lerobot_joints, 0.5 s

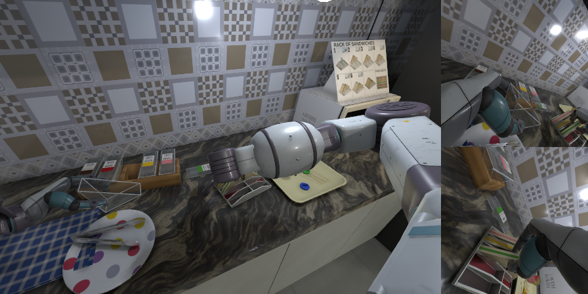R joints 101 68 -100 131 26 -97 63, 585 -392 95, -2 -58 -81, 99 -13 6, 6, tips 22 39 153, 24 74 155, 9 56 79. L joints 47 33 -22 108 77 -57 40, 696 47 155, -18 -86 -47, -98 20 1, 52, tips 22 -22 153, 30 -93 155, 6 -94 154. Torso joints 500. Base. Head -34 35. Camera 175 -50 596, 68 -46 -57, -56 -83 0
{"right_j1.pos": 100.7, "right_j2.pos": 68.0, "right_j3.pos": -99.7, "right_j4.pos": 131.3, "right_j5.pos": 25.7, "right_j6.pos": -97.0, "right_j7.pos": 63.4, "right_grip.pos": 5, "right_thumb_x.pos": 22.4, "right_thumb_y.pos": 38.6, "right_thumb_z.pos": 152.9, "right_index_x.pos": 23.8, "right_index_y.pos": 74.3, "right_index_z.pos": 154.8, "right_middle_x.pos": 8.9, "right_middle_y.pos": 56.3, "right_middle_z.pos": 78.6, "left_j1.pos": 46.8, "left_j2.pos": 33.1, "left_j3.pos": -22.0, "left_j4.pos": 107.6, "left_j5.pos": 77.3, "left_j6.pos": -56.9, "left_j7.pos": 40.1, "left_grip.pos": 43, "left_thumb_x.pos": 22.0, "left_thumb_y.pos": -21.9, "left_thumb_z.pos": 153.3, "left_index_x.pos": 30.0, "left_index_y.pos": -93.5, "left_index_z.pos": 154.6, "left_middle_x.pos": 6.1, "left_middle_y.pos": -94.2, "left_middle_z.pos": 154.5, "t1.pos": 500.3, "forward.pos": 0.0, "left.pos": 0.0, "turn_left.pos": 0.0, "pan.pos": -34.3, "tilt.pos": 34.8}

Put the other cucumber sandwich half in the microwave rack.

{"right_j1.pos": 100.7, "right_j2.pos": 68.0, "right_j3.pos": -99.7, "right_j4.pos": 131.3, "right_j5.pos": 25.7, "right_j6.pos": -97.0, "right_j7.pos": 63.4, "right_grip.pos": 7, "right_thumb_x.pos": 22.0, "right_thumb_y.pos": 36.6, "right_thumb_z.pos": 153.3, "right_index_x.pos": 23.8, "right_index_y.pos": 75.4, "right_index_z.pos": 154.9, "right_middle_x.pos": 8.9, "right_middle_y.pos": 56.4, "right_middle_z.pos": 78.5, "left_j1.pos": 46.8, "left_j2.pos": 33.1, "left_j3.pos": -22.0, "left_j4.pos": 107.6, "left_j5.pos": 77.3, "left_j6.pos": -56.9, "left_j7.pos": 40.1, "left_grip.pos": 31, "left_thumb_x.pos": 25.2, "left_thumb_y.pos": -60.9, "left_thumb_z.pos": 142.3, "left_index_x.pos": 29.4, "left_index_y.pos": -67.5, "left_index_z.pos": 148.5, "left_middle_x.pos": 6.7, "left_middle_y.pos": -81.1, "left_middle_z.pos": 151.2, "t1.pos": 500.3, "forward.pos": -0.1, "left.pos": 0.1, "turn_left.pos": 0.0, "pan.pos": -34.3, "tilt.pos": 34.8}
